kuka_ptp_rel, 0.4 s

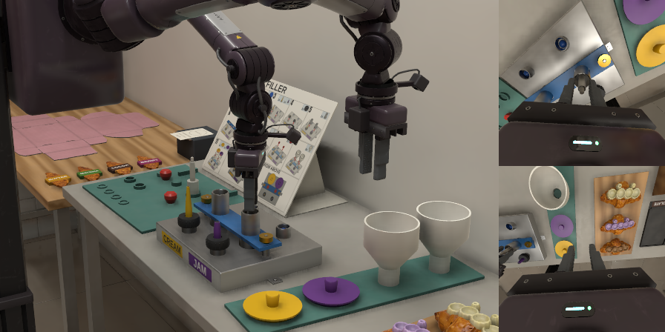R joints 122 60 -133 100 -72 12 126, 475 -361 1145, 0 0 -100, 1 -100 0, 28. L joints 87 -1 -118 84 -62 0 -43, 412 -50 991, 0 0 -100, -63 -78 0, 28. Torso joints 931. Base. Camera -366 -1400 1613, 47 82 -33, 87 -50 -1

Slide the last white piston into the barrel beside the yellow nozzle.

R: PTP_REL {A1 -0.04, A2 -0.10, A3 0.04, A4 0.03, A5 0.01, A6 -0.01, A7 0.13}
L: PTP_REL {A1 6.58, A2 7.97, A3 3.01, A4 9.67, A5 -3.37, A6 2.33, A7 0.71}
L: GRIP(33.6)
